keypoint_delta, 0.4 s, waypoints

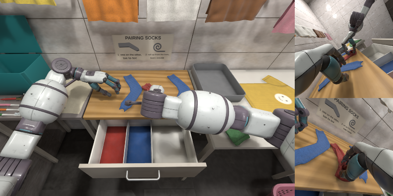R 40 537 448, 5 97 22, 25 -22 94, 24, tips 21 35 153, 30 80 154, 6 80 155. L -187 507 499, 50 86 0, -86 50 0, 36, tips 21 -30 154, 30 -86 155, 6 -86 155. Base. Head 0 48. Camera 1408, 0 74 67, 100 0 0

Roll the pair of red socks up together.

R495501473502500511502488525t500494501i500502500m500502500 L501498500493504499502501500t500500500i500500500m500500500 B499500500 E500499
